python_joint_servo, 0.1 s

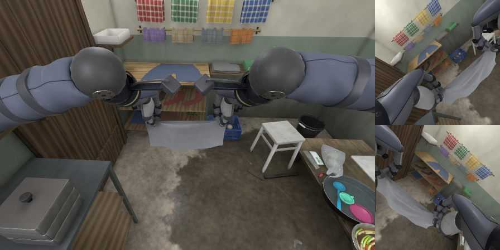R joints 110 42 -88 123 71 -82 76, 491 -94 437, 8 4 -100, 99 13 9, 1, tips 14 42 122, 23 58 125, 6 57 124, -10 43 56, -22 42 51. L joints 95 40 -71 123 65 -93 71, 492 93 437, 8 -3 -100, -99 14 -9, 0, tips 17 -42 122, 23 -57 125, 6 -56 124, -10 -43 56, -22 -42 51. Torso joints 801. Base. Head 0 40. Camera 137 0 722, 77 0 -64, 0 -100 0
right.servo_j([1.916, 0.739, -1.529, 2.153, 1.233, -1.435, 1.326])
right.gripper.move(0.001)
right.move_thumb(0.014, 0.042, 0.122)
right.move_index(0.023, 0.058, 0.125)
right.move_middle(0.006, 0.057, 0.124)
right.move_ring(-0.010, 0.043, 0.056)
right.move_little(-0.022, 0.042, 0.051)
left.servo_j([1.654, 0.699, -1.236, 2.151, 1.133, -1.632, 1.237])
left.gripper.move(0.000)
left.move_thumb(0.017, -0.042, 0.122)
left.move_index(0.023, -0.057, 0.125)
left.move_middle(0.006, -0.056, 0.124)
left.move_ring(-0.010, -0.043, 0.056)
left.move_little(-0.022, -0.042, 0.051)
torso.move(0.801)
base.move(0.000, 0.000, 0.000)
head.move(-0.001, 0.697)

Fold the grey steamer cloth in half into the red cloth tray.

right.servo_j([1.918, 0.740, -1.528, 2.157, 1.233, -1.437, 1.329])
right.gripper.move(0.000)
right.move_thumb(0.016, 0.050, 0.119)
right.move_index(0.023, 0.054, 0.123)
right.move_middle(0.006, 0.052, 0.122)
right.move_ring(-0.010, 0.043, 0.055)
left.servo_j([1.656, 0.700, -1.234, 2.156, 1.134, -1.634, 1.240])
left.move_thumb(0.017, -0.049, 0.119)
left.move_index(0.022, -0.051, 0.123)
left.move_middle(0.006, -0.053, 0.123)
left.move_ring(-0.010, -0.042, 0.056)
left.move_little(-0.021, -0.041, 0.051)
base.move(0.045, 0.000, 0.008)
head.move(0.001, 0.697)
